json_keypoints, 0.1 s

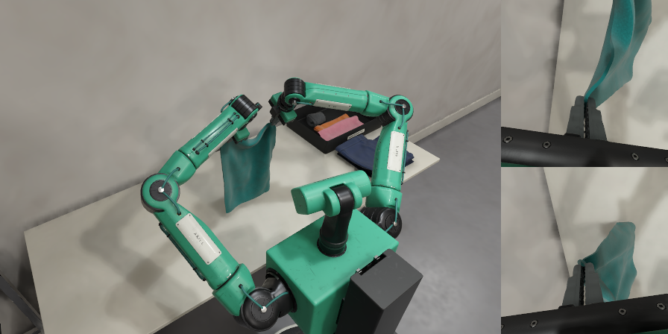R 594 -216 1275, 53 0 -85, -85 0 -53, 4. L 596 -8 1283, 53 0 -85, -85 0 -53, 3. Base. Camera -321 503 2039, 63 -42 -65, -57 -82 -3
{"right": {"points": [530.6, -216.5, 1377.5, 603.9, -216.2, 1281.8, 583.6, -216.2, 1269.2]}, "left": {"points": [531.8, -8.7, 1384.9, 586.0, -8.5, 1277.2, 605.6, -8.5, 1289.6]}, "base": [0.0, 0.0, 0.000]}

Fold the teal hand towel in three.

{"right": {"points": [531.3, -215.6, 1377.4, 604.4, -215.5, 1281.6, 584.3, -215.4, 1269.1]}, "left": {"points": [532.5, -7.9, 1384.6, 585.8, -7.7, 1276.4, 607.1, -7.7, 1289.7]}, "base": [0.0, 0.1, 0.000]}
